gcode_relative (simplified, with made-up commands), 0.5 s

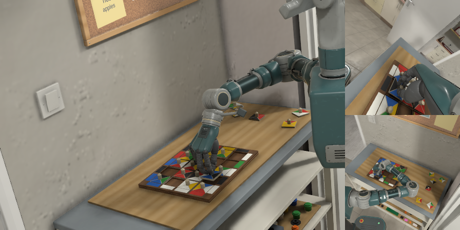R 443 -133 888, 0 0 -100, 37 93 0, 5, tips 15 36 124, 24 55 125, 6 57 125, -10 42 57, -21 41 52. Base. Camera 43 1323 1691, 30 -88 -37, -95 -26 -16

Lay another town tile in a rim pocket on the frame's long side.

G91 G1 X-0.3 Y0.7 Z-14.0 A0.1 B0.0 C2.1 S0.0
